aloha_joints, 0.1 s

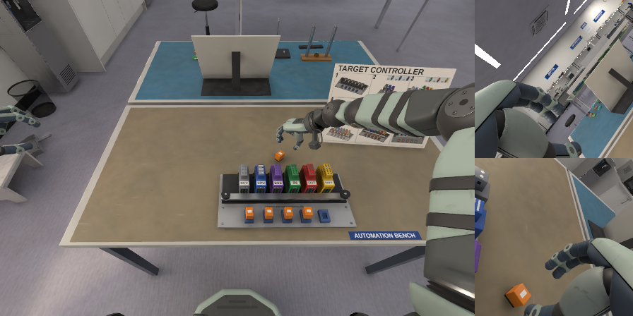R joints 120 21 15 81 -11 -22 -59, 602 -171 952, 0 1 -100, 64 77 1, 43, tips 12 12 104, 20 68 105, 5 67 105, -8 34 55. L joints 170 29 -66 117 -77 -7 -59, 424 418 1183, 61 -22 -76, -71 27 -65, 34, tips 13 -16 104, 20 -63 105, 5 -63 105, -8 -34 55. Torso joints 768. Base. Head 0 53. Camera 128 1 1493, 61 0 -80, 0 -100 0
[2.970, 0.515, -1.152, 2.045, -1.346, -0.130, -1.036, 0.42, 0.013, -0.016, 0.104, 0.020, -0.063, 0.105, 0.005, -0.063, 0.105, -0.008, -0.034, 0.055, 2.094, 0.363, 0.260, 1.418, -0.191, -0.375, -1.024, 0.54, 0.012, 0.012, 0.104, 0.020, 0.068, 0.105, 0.005, 0.067, 0.105, -0.008, 0.034, 0.055, 0.768, 0.000, 0.000, 0.000, -0.002, 0.918]

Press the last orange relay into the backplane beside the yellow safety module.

[2.972, 0.513, -1.154, 2.047, -1.347, -0.131, -1.037, 0.43, 0.013, -0.016, 0.104, 0.020, -0.063, 0.105, 0.005, -0.063, 0.105, -0.008, -0.034, 0.055, 1.971, 0.312, 0.298, 1.295, -0.146, -0.299, -0.930, 0.54, 0.012, 0.011, 0.104, 0.020, 0.068, 0.105, 0.005, 0.067, 0.105, -0.008, 0.034, 0.055, 0.768, 0.000, 0.000, 0.000, -0.002, 0.917]
